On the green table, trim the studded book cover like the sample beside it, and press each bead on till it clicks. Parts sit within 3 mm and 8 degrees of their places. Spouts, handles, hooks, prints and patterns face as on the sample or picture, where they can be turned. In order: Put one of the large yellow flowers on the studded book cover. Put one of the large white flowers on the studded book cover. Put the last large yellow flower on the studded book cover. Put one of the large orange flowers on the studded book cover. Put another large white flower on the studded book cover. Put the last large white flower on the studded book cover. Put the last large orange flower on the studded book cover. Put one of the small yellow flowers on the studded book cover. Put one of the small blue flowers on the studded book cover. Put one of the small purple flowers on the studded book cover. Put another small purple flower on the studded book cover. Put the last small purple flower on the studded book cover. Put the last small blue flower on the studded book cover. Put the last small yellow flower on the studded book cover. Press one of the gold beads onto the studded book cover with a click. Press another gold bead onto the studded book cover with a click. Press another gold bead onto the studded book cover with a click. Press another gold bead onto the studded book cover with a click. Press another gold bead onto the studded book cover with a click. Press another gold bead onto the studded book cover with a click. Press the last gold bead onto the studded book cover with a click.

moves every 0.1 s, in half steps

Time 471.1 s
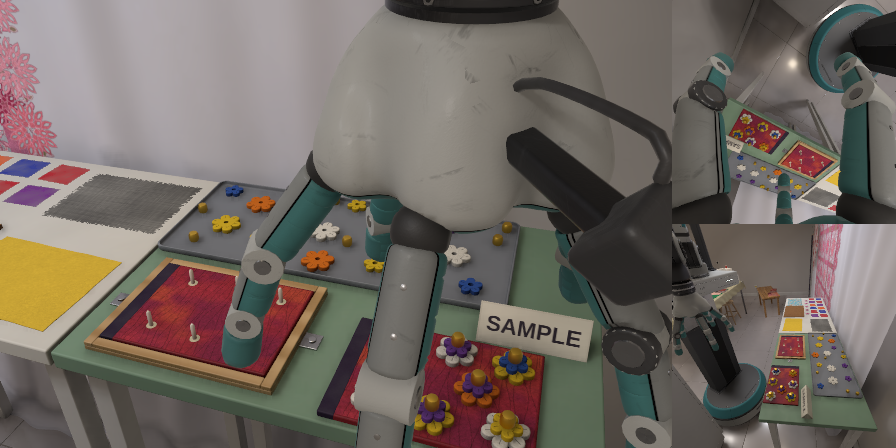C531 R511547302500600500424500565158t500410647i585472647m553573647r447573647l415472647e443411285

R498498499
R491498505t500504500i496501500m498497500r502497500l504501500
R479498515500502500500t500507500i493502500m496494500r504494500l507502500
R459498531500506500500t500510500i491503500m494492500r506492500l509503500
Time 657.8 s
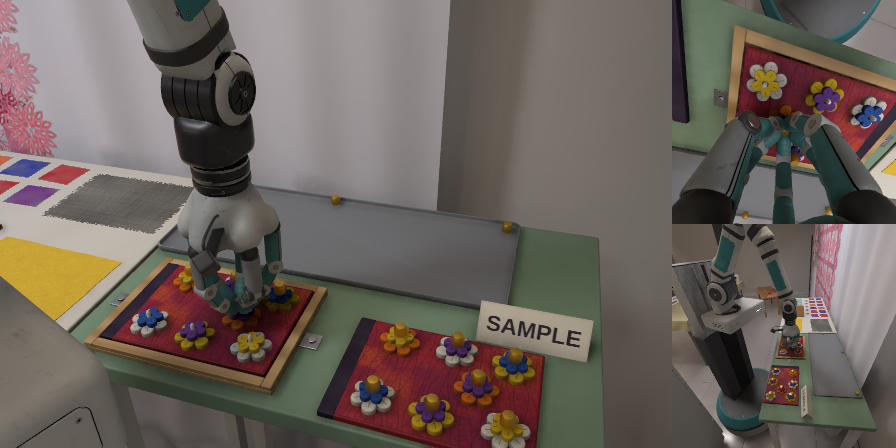C531 R470610390500600500445500584008t500488645i511496647m507510646r492509646l489496646e451455351

hold
hold
R502506496
R502508496
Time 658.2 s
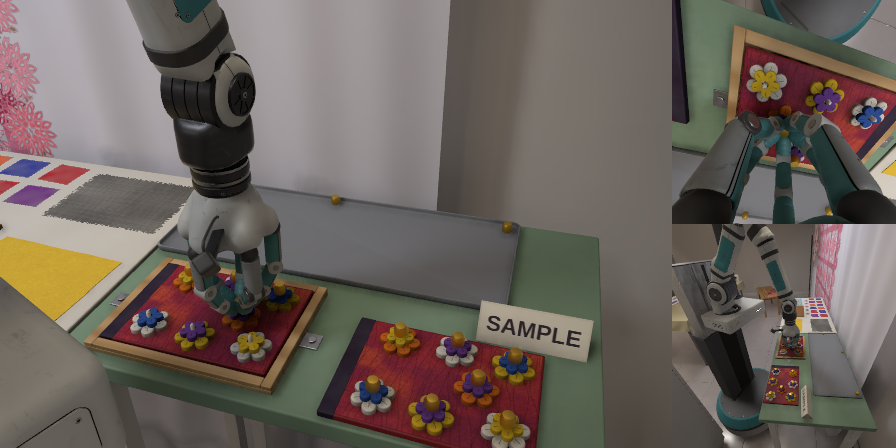C531 R470611390500600500445500584008t500488645i511496646m507510646r492509646l489496646e451456351

R501512498
R501514498
Rt500514491i478507484m487482485r514482485l522507484
hold
hold
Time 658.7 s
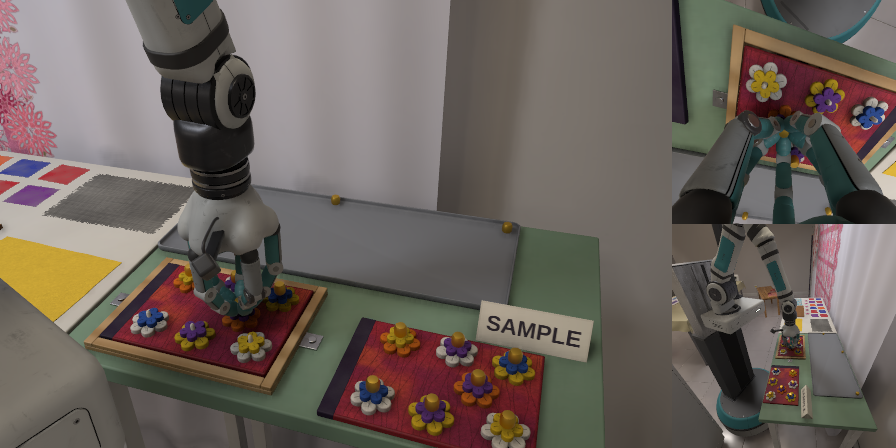C531 R470611390500600500445500584008t500489645i511496646m507510646r492509646l488496646e451456352

R502516496
R502520496
hold
hold
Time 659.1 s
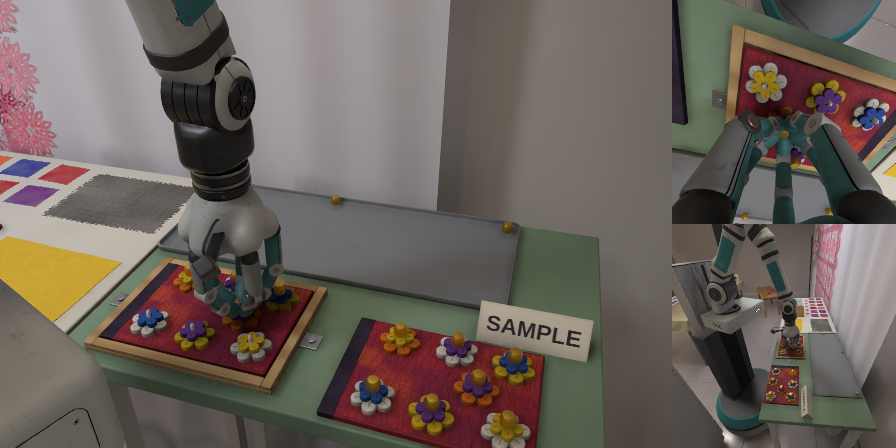C531 R470611390500600501445500584008t500488645i511496646m508509645r493509646l489496646e451456352

R499508497
R499502497t500510494i483506490m490487490r511486490l517505490
R501502498t500504498i494502497m496495497r504495497l506502497
Rt500500499i500501500m501500500r500501500l501500500
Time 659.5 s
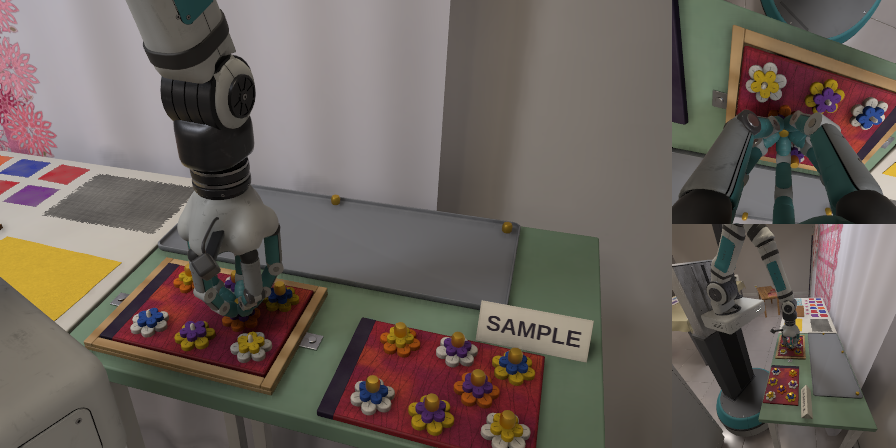C531 R470611390500600500445500584009t500487646i512496647m508510646r492510646l488496647e451456352

Rt500500499i500500499l500500499
Rt500500499i500500499m500500499r500501499l500500499
Rt500499500i500500499m500501499r500500499l499500499
R501498498i501500500r499501500
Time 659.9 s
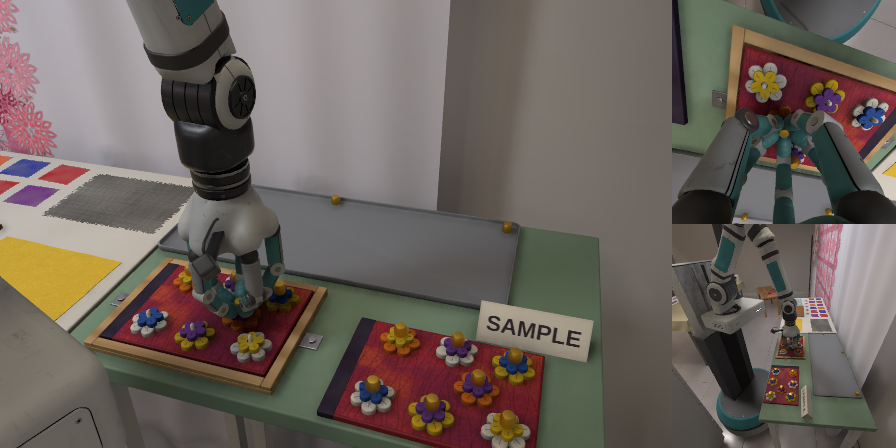C531 R470611390500600500445500584013t500486645i513495646m509511646r491511646l486495646e451456352

R504484500t500497500i502499500m501502500r498502500l497500500
R512468503t500498500l498500500
R533456514t500497500i503499499m502502500r498502500l497499500
R556454526i504499500m502503501r498503501l497499501
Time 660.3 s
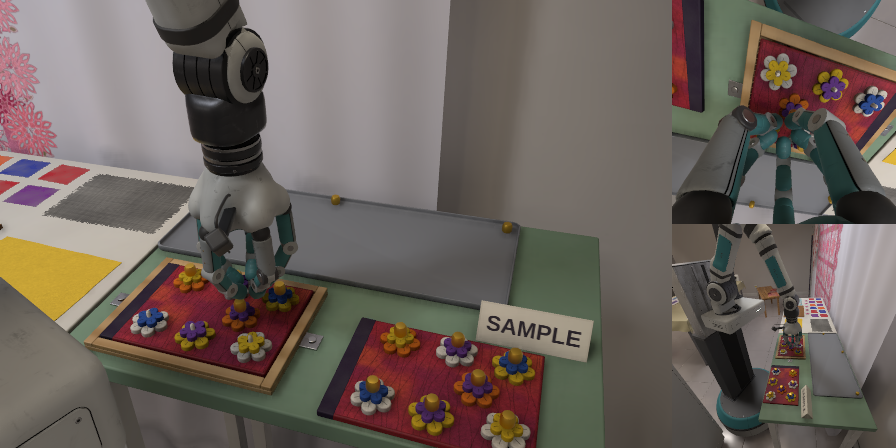C531 R475604393500600500445500584018t500483645i516494646m510513646r490513646l484495646e450454348

R575460538t500498501
R585472545t500498501m501502501l498499501
R589482546r500502500
R592488545r500501500l499499500
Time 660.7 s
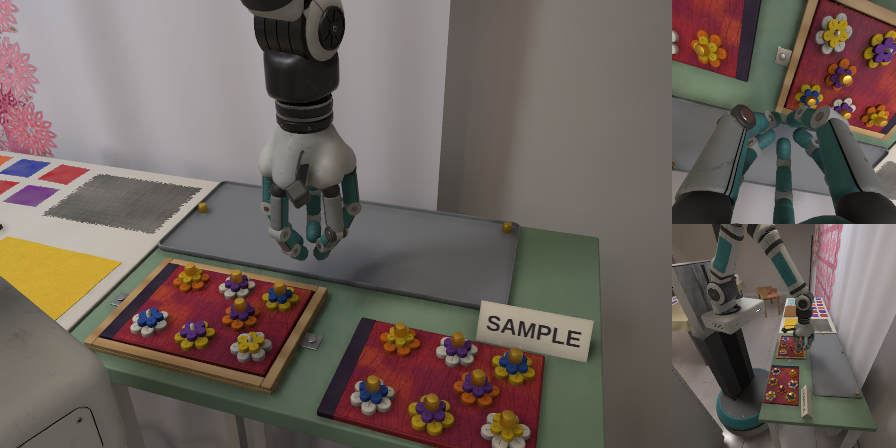C531 R494599403499600500445500584022t500481646i518494646m511515646r489516647l482494647e456456349

R592492545m500501500
R592496545
R591498547
R591502547
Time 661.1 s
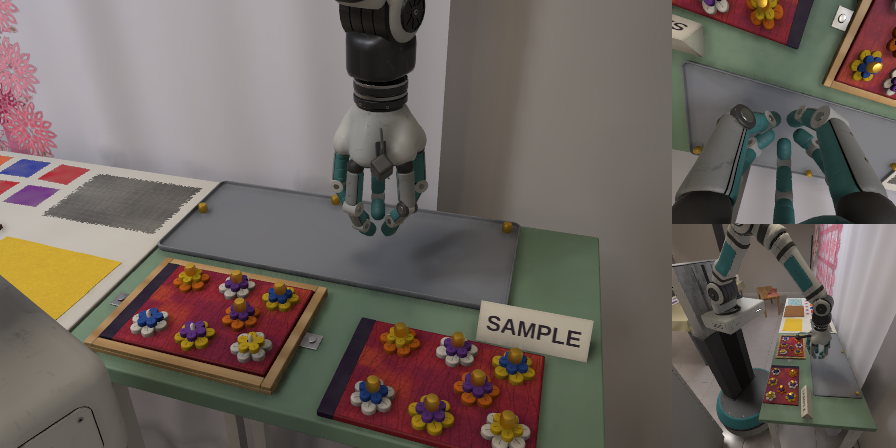C531 R514598414499600500445500584023t500481646i518494646m511516646r489516647l481494647e466464355

R592504545
R591506547
R591510547
R591512547
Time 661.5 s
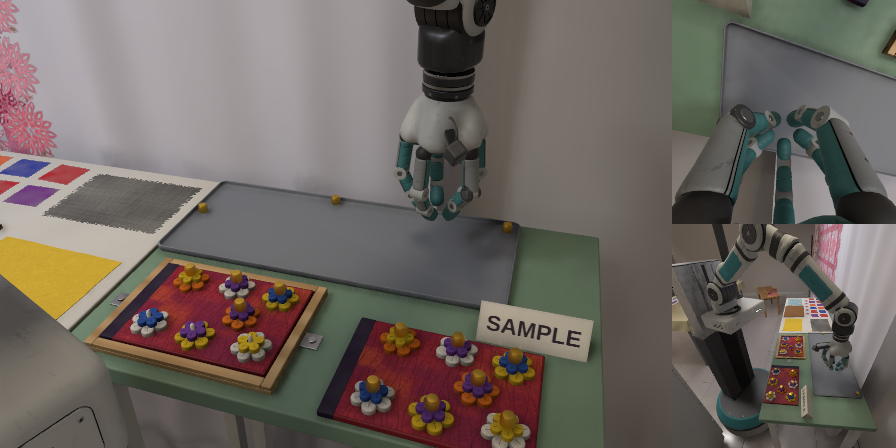C531 R534600424499600500445500584023t500481646i518494646m511516646r489516647l481494647e477477362

R592514545
R588516543
R582520543
R575522538
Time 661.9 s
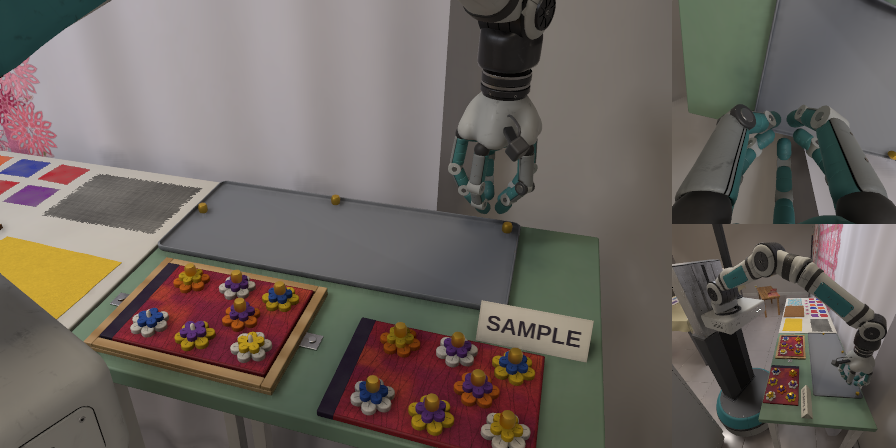C531 R553605434499600500445500584023t500481646i518494646m511516646r489516647l481494647e487496368

R556522528
R532518516
R515508506
hold
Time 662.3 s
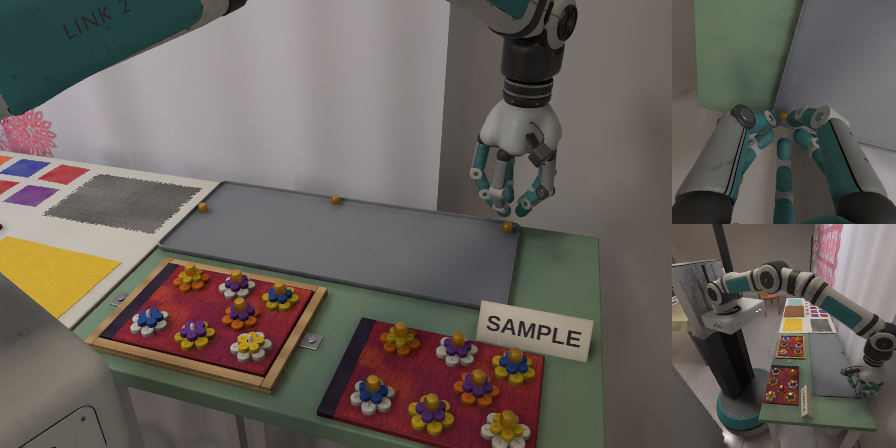C531 R560608437500600500445500584023t500481646i518494646m511516646r489516647l481494647e492509370

hold
hold
R489506495498500504500
R479512493496500509500
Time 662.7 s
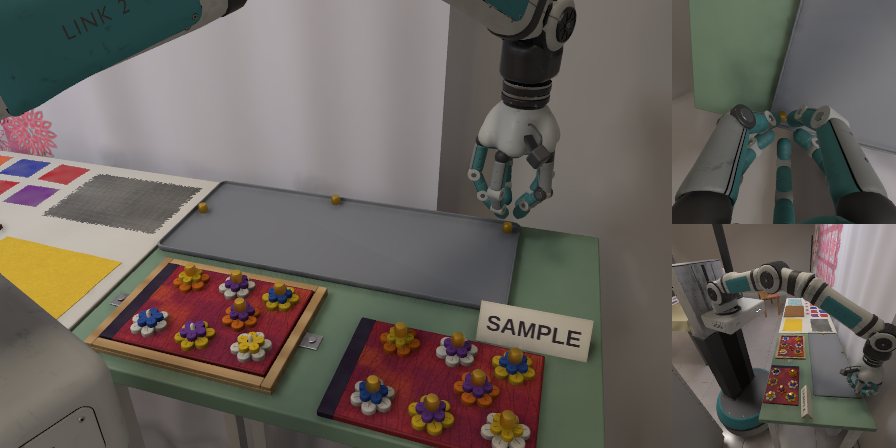C531 R558609437498600499445499584023t500481646i518494646m511516646r489516647l481494647e492510370

R481518494497500512500
R489520495498500510500
R493518495
R497508497
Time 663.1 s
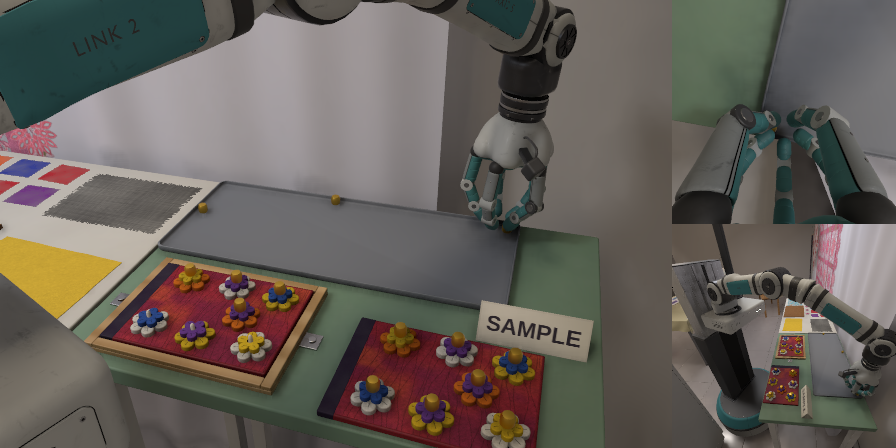C531 R556613437492600498445498584023t500481646i518494646m511516646r489516647l481494647e493514371

R497502497
R494500493l499500500
R489500491
R485500489
